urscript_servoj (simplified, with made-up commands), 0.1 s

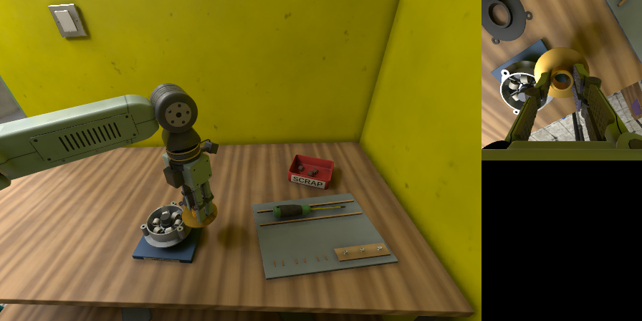R joints -68 110 81 109 68 91 -26, 670 75 115, 0 0 -100, -30 -95 0, 33. Torso joints 608. Base. Camera 359 -165 511, 75 30 -58, 33 -94 -6
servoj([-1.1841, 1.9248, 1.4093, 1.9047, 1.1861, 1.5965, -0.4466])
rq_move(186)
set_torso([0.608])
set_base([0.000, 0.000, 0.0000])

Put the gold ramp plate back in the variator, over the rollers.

servoj([-1.2859, 1.9134, 1.3881, 1.9064, 1.1881, 1.6235, -0.3547])
rq_move(198)
set_base([0.000, 0.000, 0.0001])
